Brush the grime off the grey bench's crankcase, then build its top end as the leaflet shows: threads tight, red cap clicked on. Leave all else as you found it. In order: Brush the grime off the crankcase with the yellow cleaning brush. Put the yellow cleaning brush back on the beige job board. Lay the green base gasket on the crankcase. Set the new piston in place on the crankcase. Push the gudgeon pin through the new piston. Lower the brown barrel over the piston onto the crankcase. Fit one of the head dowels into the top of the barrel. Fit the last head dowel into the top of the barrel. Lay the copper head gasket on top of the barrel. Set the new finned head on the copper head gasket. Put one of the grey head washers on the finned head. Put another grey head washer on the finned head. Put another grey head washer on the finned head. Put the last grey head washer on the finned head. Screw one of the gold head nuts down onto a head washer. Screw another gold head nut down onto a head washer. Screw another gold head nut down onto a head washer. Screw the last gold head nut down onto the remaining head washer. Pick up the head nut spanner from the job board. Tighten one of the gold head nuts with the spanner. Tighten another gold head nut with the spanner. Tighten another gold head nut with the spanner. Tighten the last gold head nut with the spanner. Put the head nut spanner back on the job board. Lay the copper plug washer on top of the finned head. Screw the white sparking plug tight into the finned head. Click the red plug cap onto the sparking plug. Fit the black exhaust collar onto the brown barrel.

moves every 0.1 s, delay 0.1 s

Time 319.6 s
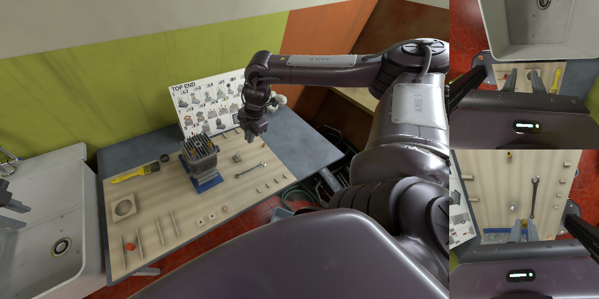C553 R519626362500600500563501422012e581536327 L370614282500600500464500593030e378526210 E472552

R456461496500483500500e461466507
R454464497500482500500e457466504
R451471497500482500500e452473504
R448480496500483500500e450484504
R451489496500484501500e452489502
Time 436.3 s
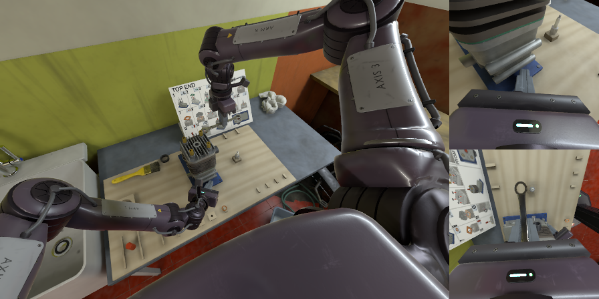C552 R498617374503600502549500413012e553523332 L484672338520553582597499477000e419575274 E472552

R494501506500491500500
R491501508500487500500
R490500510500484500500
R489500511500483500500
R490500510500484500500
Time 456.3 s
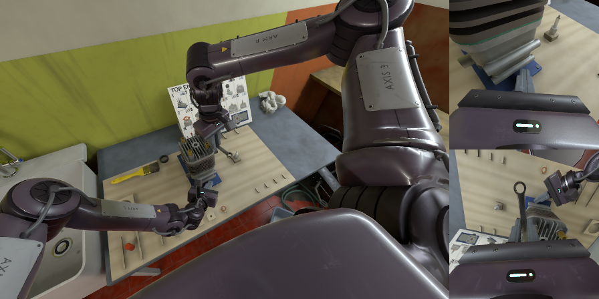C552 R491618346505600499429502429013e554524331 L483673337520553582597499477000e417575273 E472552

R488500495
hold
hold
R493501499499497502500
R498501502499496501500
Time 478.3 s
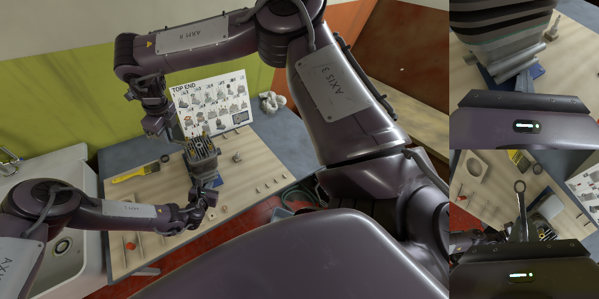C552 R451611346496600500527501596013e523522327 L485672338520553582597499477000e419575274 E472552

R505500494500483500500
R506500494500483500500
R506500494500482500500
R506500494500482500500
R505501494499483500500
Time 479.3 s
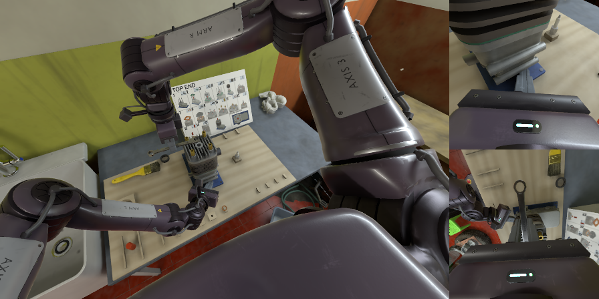C552 R456611338497600497460502592012e528518327 L485672338520553582597499477000e419575274 E472552

R505500494499483500500
R505500494499483500500
R506500494500483500500
R506500494500483501500
R506500494499482501500
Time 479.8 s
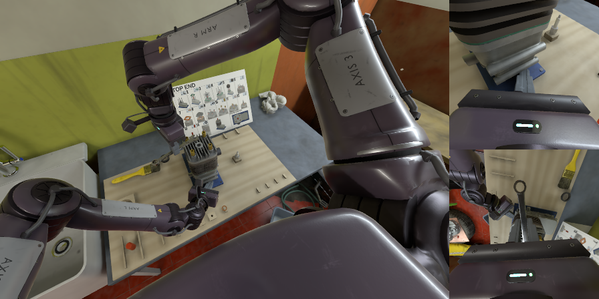C552 R459611334498600496429502570012e531515326 L485672338520553582597499477000e419575274 E472552

R505500494499482500500
R505500494500483500500
R505500494500483501500
R505500494499483501500e502493496
R506500494499483501500
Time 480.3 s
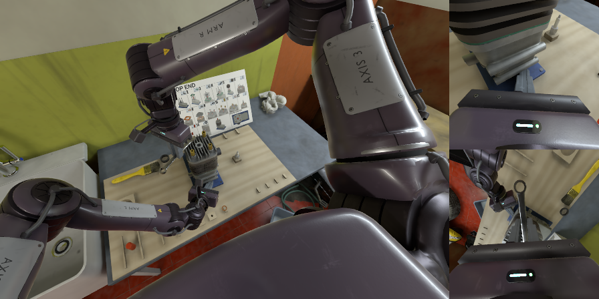C552 R462611330499600494409501542012e532512324 L485672338520553582597499477000e419575274 E472552

R506501494499483500500
R504502496499483501500
R503506497500487501500
R503509498500492500500
R502512500500496500500
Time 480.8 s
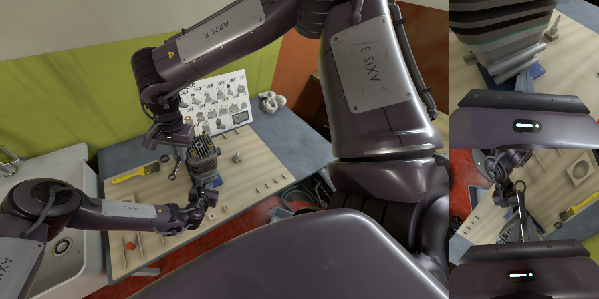C552 R464613327499600493401500516012e533510324 L485672338520553582597499477000e419575274 E472552

R501513502
R500509503
R500503502500500500500
hold
hold
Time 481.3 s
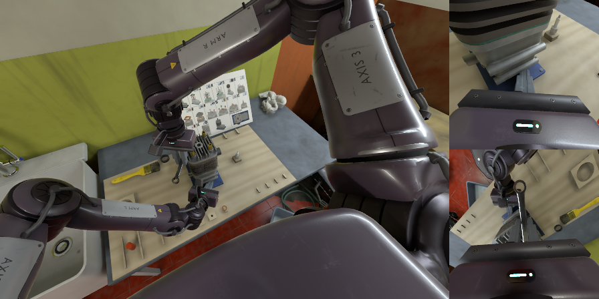C552 R464617328500600493401500512012e532513325 L485672338520553582597499477000e419575274 E472552

hold
hold
R500500500
hold
hold
R500500501
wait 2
R501500503500499500500
R502500505500497500500
R501500505
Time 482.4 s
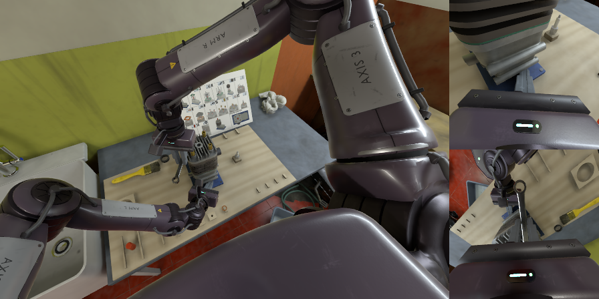C552 R464617328500600493401500511012e532513325 L485672338520553582597499477000e419575274 E472552

hold
R500500502
R499500501
hold
hold
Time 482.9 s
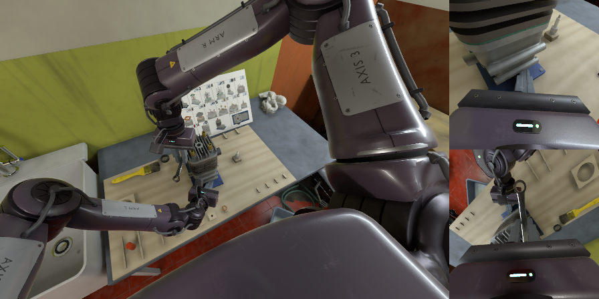C552 R464617329500600493400501510012e531513325 L485672338520553582597499477000e419575274 E472552

R500500501
R500500502
hold
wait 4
R500500503
R499500506
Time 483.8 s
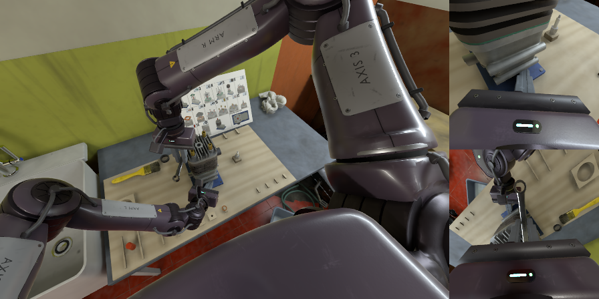C552 R464617330500600493400500510012e531513325 L485672338520553582597499477000e419575274 E472552

R499501507
R499501507
hold
hold
L498520496
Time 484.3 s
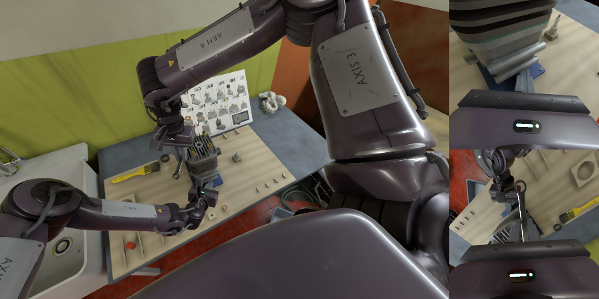C552 R464617332500600493401501510012e530513326 L484673338520553582597499477000e419576275 E472552

hold
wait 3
R501500504
R501500501
R501499500
R501498500
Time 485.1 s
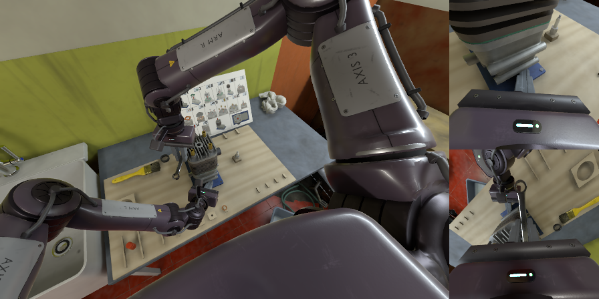C552 R464617331500600493400501510012e531513325 L485673338520553582597499477000e419575275 E472552

R501498501
R500499502
R500500504
R500500505
R500500504
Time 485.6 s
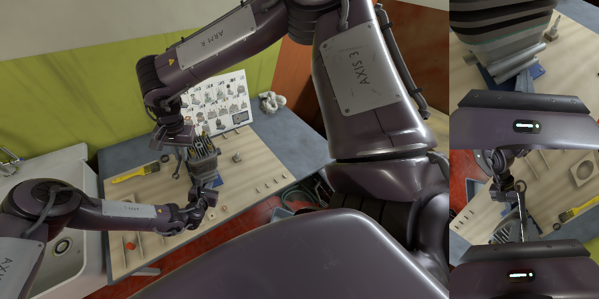C552 R464617332500600493400500510012e531513325 L485672338520553582597499477000e419575274 E472552

hold
hold
hold
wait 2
R496500501500506500500
R491500502500512500500
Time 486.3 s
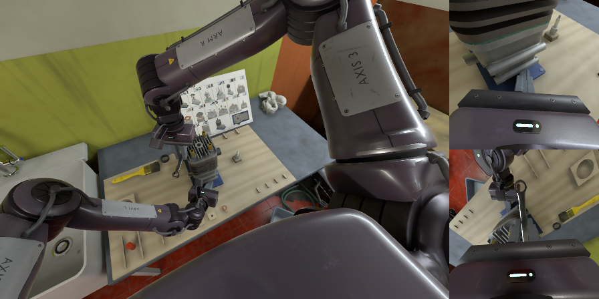C552 R463617332500600493401500511012e531513325 L485672338520553582597499477000e419575274 E472552

R489501503500515500500
R487501504499518501500
R485500506499520501500
R484500508500522501500
R483501511500524502500
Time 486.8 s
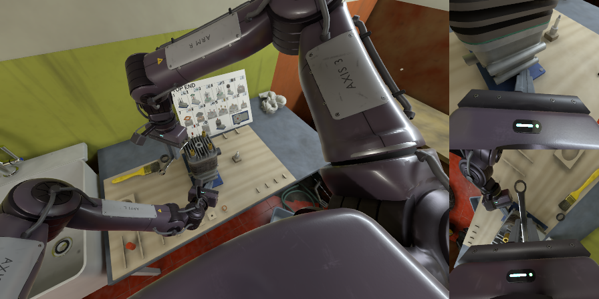C552 R456617334498600493412502547012e526518326 L484672338520553582597499477000e419575274 E472552

R482501513500526502500
R483501516500528501500
R484501518500528501500
R486501521501529501500
R487501523501530501500
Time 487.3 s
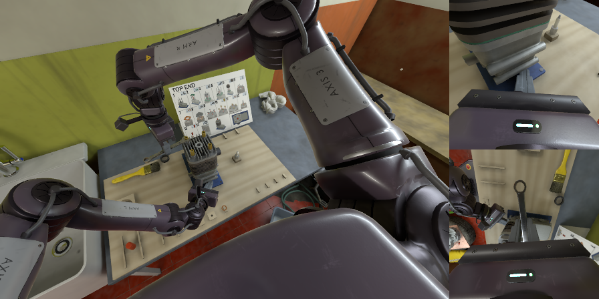C552 R448617341496600495443502582012e521523327 L484673338520553582597499477000e419575275 E472552

R490500525501529501500e492508500
R492500526501528501500e494507500
R495500526502528501500e496508501
R498500527502527501500e497508501
R500500526502526501500e498506501
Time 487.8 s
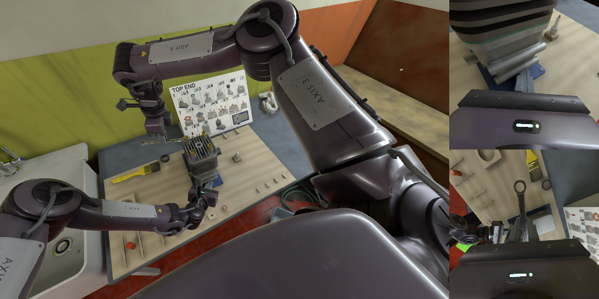C552 R444617351494600497493502600013e517528328 L484673338520553582597499477000e419576275 E472552

R502500526502525501500
R504500525502523501500
R506500523502521501500
R507500521502519500500
R507500519502516500500
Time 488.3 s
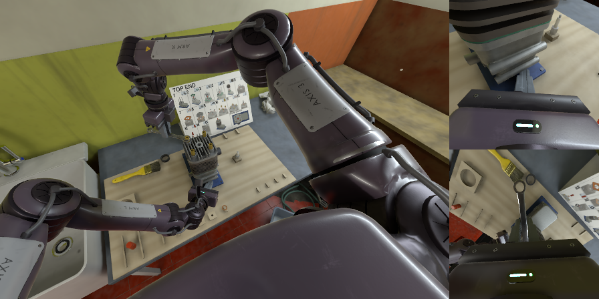C552 R446617359493600500532502595013e516532329 L484673338520553582597499477000e419576275 E472552

R506500516502511500500
hold
hold
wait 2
R505500511502504500500
R506500513503506500500
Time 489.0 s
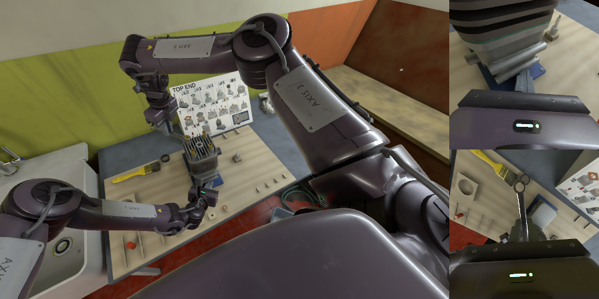C552 R446617361493600501542502591013e516533329 L485673338520553582597499477000e419576275 E472552

R507500514502508500500
R507500514502509500500
R508500514502508500500
R508500514502508500500
R509500514502509500500
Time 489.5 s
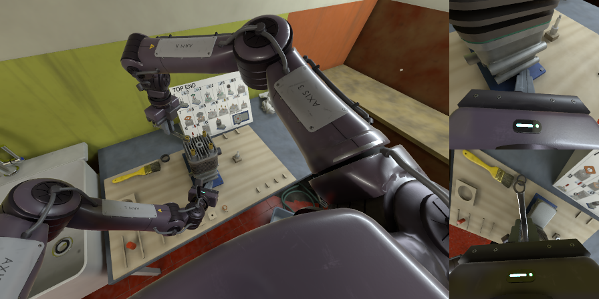C552 R447617363493600501552502586013e517534330 L485673338520553582597499477000e419576275 E472552

R509500514502509500500
R509500514502509500500
R510500514502509500500
R510500514502509499500
R510500513502509499500e501495499
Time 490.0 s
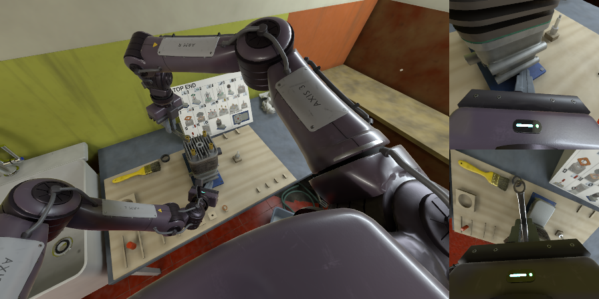C552 R449617365493600502561502579013e518535330 L485672338520553582597499477000e420576275 E472552

R511500513502509499500e502494499
R511500513502509499500e503497500
R512500513502510499500e502497500
R512500513502510499500
R502500501500499500500
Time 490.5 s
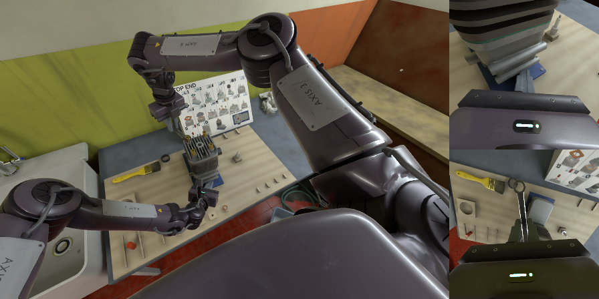C552 R451617367494600503571502571013e520533330 L485673338520553582597499477000e420576275 E472552

hold
hold
R502501501
hold
hold
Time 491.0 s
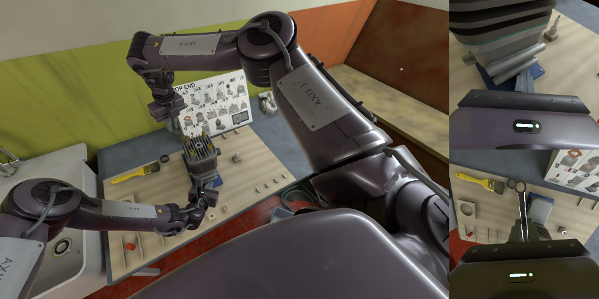C552 R450617366493600503570503572012e518533329 L485672338520553582597499477000e419575274 E472552

R497499501500497500500 L498517491
R492495502500496500500 L497513487e491507493
R489484505500496500500 L495507480e482508488
R492473506500496500500 L493498475e476507484
R512472501501493500500 L494485476e472502482
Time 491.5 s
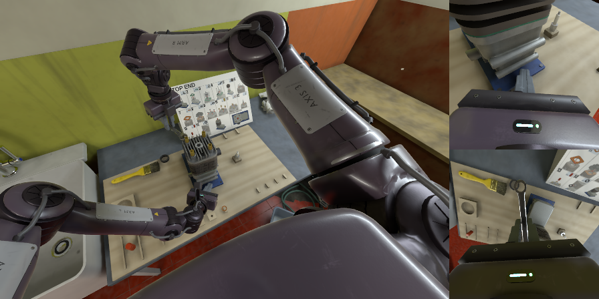C553 R446612367493600502566503575012e513530324 L483672331520556581597500476000e412577269 E472552

R536478493501489500500e539474509 L495471480498500501530e468497480
R555487489500487500500e556477511 L488470480496500501500e462494472
R563495489499486500500e560486510 L477475479494500502500e456494462
R562500489499486500500e558493506 L462482476490500503500e452496447
R560502490500487499500e556496501 L449487473486500503500e454487443
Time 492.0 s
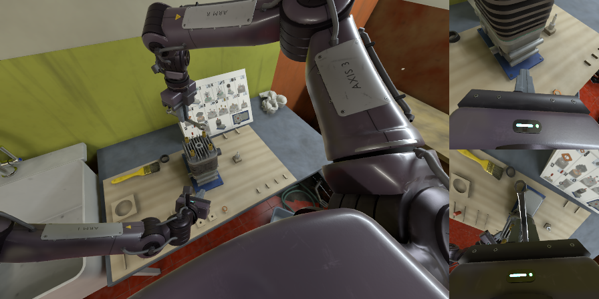C553 R466604364493600502550502587012e537520329 L476660320519562577597500476003e396575256 E472552

R560501489500487499500e554498496 L443488471485500503500e463474450
R561500489500487499500e553500492 L443488471485500503500e472467458
R562500489500487499500e551503489 L445488471485500504500e479467462
R562501490500487499500e550506485 L445488471485500504500e485469463
R562503490500486499500 L444488470484500504500
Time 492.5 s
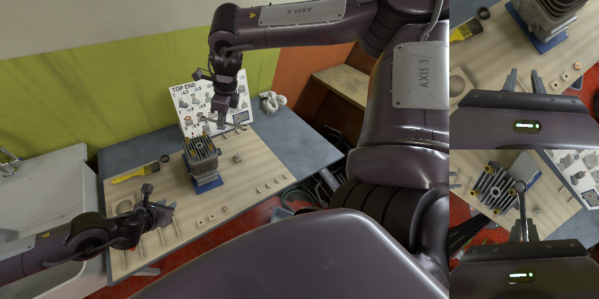C553 R500604359493600500526501597012e571520325 L447653305514581557597500476030e377561229 E472552

R558508490500485499500 L444488470484499504500
R547524492500485499500 L443487470484499504500
R535541494500484500500 L443487470484500504500
R519554497500484500500e509527503 L443487470484500504500e501485480
R506559499500486500500e498530510 L442487470484499504500e500487486
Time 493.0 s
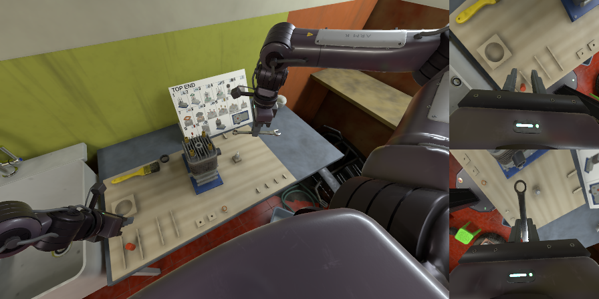C552 R528615355493600498497501600012e593530317 L416645289508594532597500475030e373550209 E472552

R500561499501487500500e494532513 L442487470484499504500e502490489
R500560499501487500500e492530512 L444487470484500504500
R500559499501487500500e489527512 L450487473486500504500
R500559499501487501500e486526513 L457488477488500504500e501490505
R499554499501489501500e484523512 L469491483491500503500
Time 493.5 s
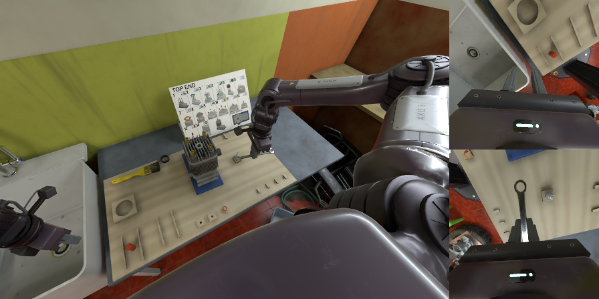C553 R530652355494600497468501595012e590549324 L384637271501600502597499476030e374544201 E472552

R499545499501491501500e482517512 L481494490494499502500
R499531499501493501500e485512509 L491498495
R500517500501496501500
R500507499500498500500
R500502499500499500500
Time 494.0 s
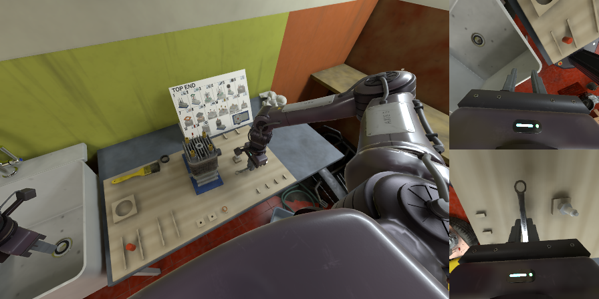C553 R530672355494600497456500590012e584556326 L377635268499600495597500476030e374542202 E472552

hold
R501499499
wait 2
R500498498
hold
L501500499
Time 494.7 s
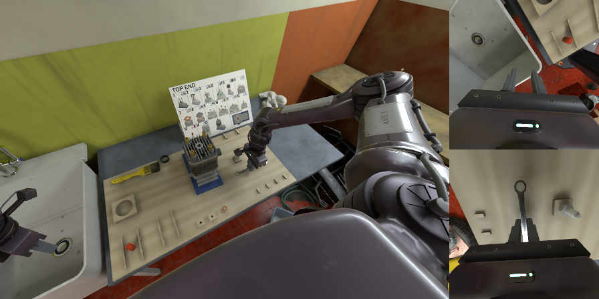C553 R530672354494600496455500589012e584555327 L377635268499600495597500476030e374542202 E472552

R501499499
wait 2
R500503499
R500507499e496508502
R500509499e497510501
R500509499e498509500
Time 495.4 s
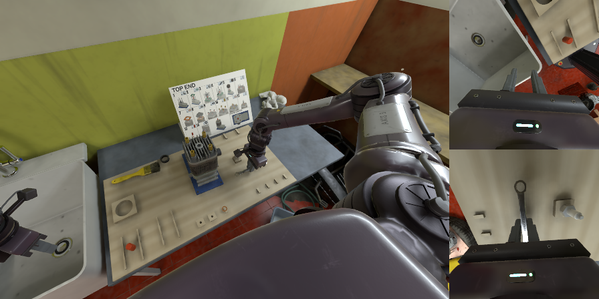C553 R530673354494600496455500589012e584557327 L377635268499600495597500476030e374542202 E472552

R500508499e495506502
R501507499
hold
R500500499
hold
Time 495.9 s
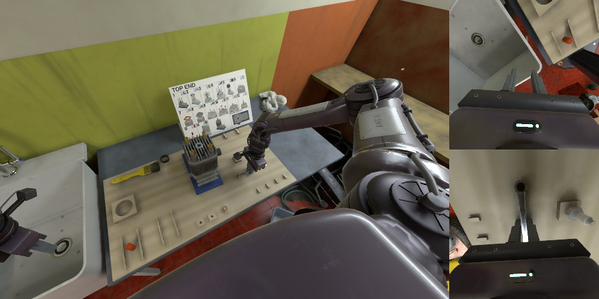C553 R530677354494600496455500589012e583559327 L377635268499600495597500476030e374542202 E472552

hold
R500499499500501500514
hold
hold
hold
hold
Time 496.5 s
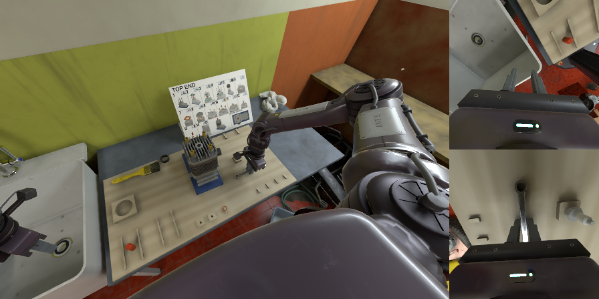C553 R530677354494600496456500590026e583559327 L377635268499600495597500476030e374542202 E472552

hold
R501496500
R501490500
R501483496501496500506
R502477491501491500500
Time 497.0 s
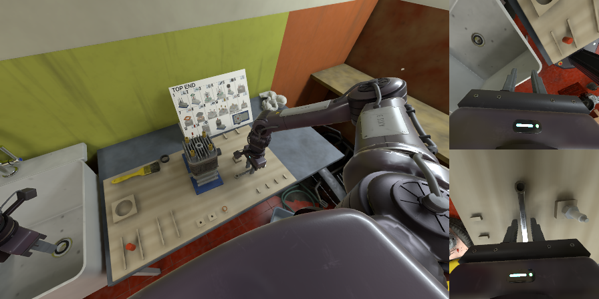C553 R530673354494600497454500589026e585558326 L377635268499600495597500476030e374542202 E472552

R503478486501484500500
R505484481502475500500
R506490478502470499500
R505492477502469499500
R505492477502469499500
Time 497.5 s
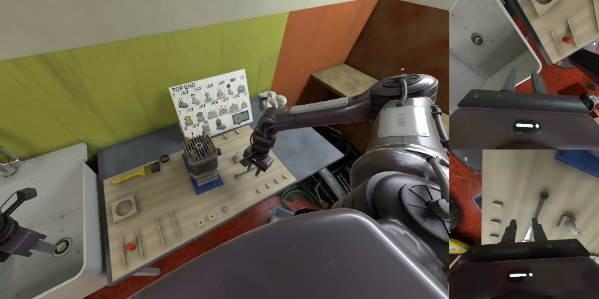C553 R532665345496600498422498563032e591554323 L377635268499600495597500476030e374542202 E472552

R506492476502469499500
R506492476501469500500
R505492476501469500500
R504493477501469499500
R502494479501469499500
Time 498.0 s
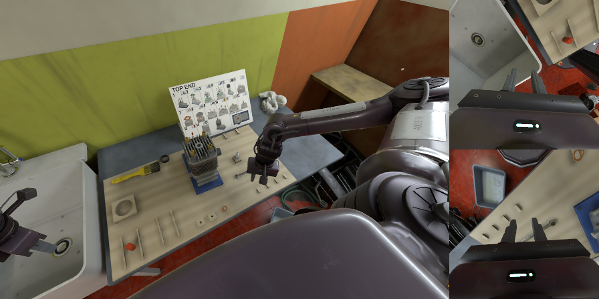C553 R534661332498600499400498507032e597553318 L377635268499600495597500476030e374542202 E472552

R499495480501469499500
R497496481501469499500e499503501
R488500479501475499500e490506509
R474505473500485499500
R460510473500493500500
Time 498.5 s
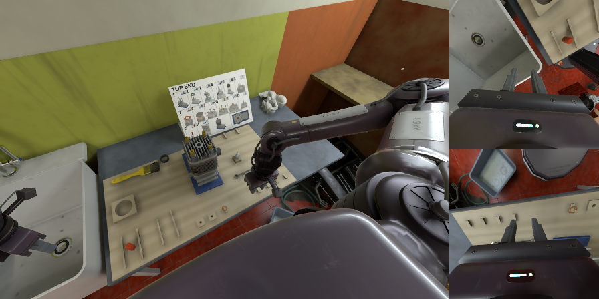C552 R528660319500600500411500454032e592555321 L377635268499600495597500476030e374542202 E472552

R449515478
R448518482
R453516484
R465512487e454511511 L501499499
R478507491
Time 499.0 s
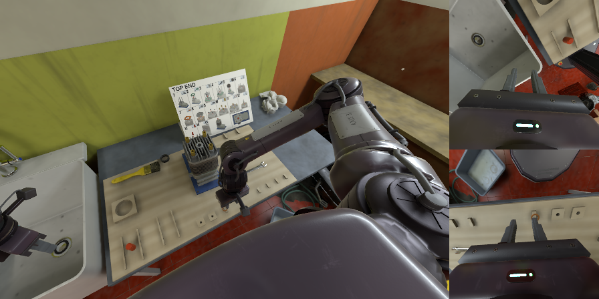C553 R503669310500600500412500452032e564563334 L377635268499600495597500476030e375542202 E472552

R489504495
hold
hold
R501499500
hold
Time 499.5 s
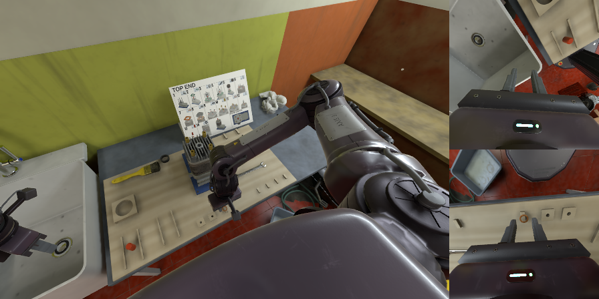C553 R500670309500600500412500453032e559564334 L377635268499600495597500476030e374542202 E472552

R501502500
R502508501500501500500
R502512501
R501513500
R501509500
R501504499
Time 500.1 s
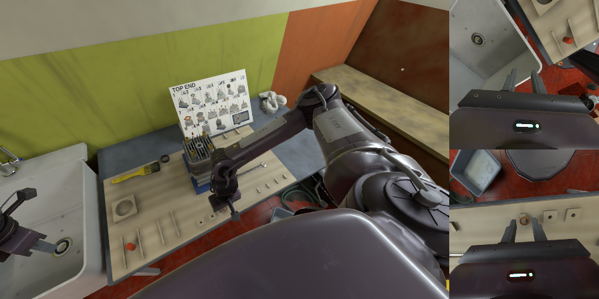C553 R500675309500600500412500453032e559567334 L377635268499600495597500476030e374542202 E472552

hold
hold
R501499500
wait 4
R501499500500500500467
hold
R501500500
hold
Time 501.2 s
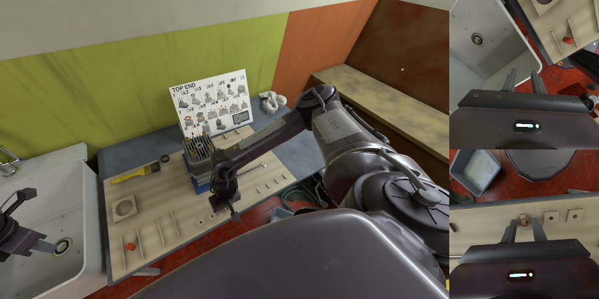C553 R500676309500600500412500453032e558567334 L377635268499600495597500476030e374542202 E472552

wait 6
R501500499
hold
hold
R501494499
R501485499
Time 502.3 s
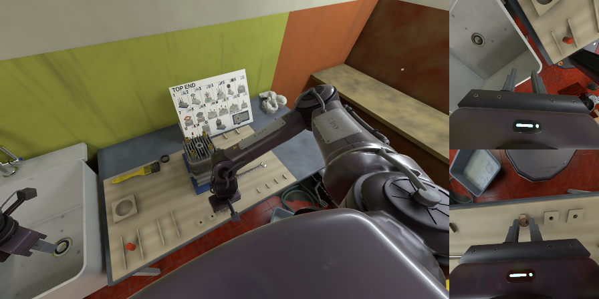C553 R500676309500600500412500453021e559567334 L377635268499600495597500476030e374542202 E472552

R502472497
R504460495
R507449491
R508443489500501500500e507468500
R507440490e503456500
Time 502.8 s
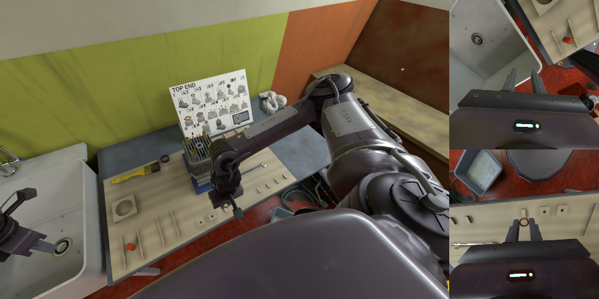C553 R502655306499600500411500454021e564555335 L377635268499600495597500476030e374542202 E472552

R504440494500501499500e501446498
R499441504e501441492
R493443514499501499500e503443487
R487446522e502452485
R482450530500501500500e498460485
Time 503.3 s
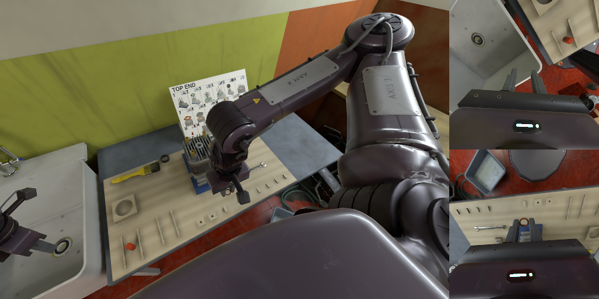C552 R500622309500600500411500455021e566526330 L377635268499600495597500476030e374542203 E472552

R478460537500501500500e490466487
R474470543500501500500e480474491
R471486548500501500500e472488499
R471501549e467499505
R475509545
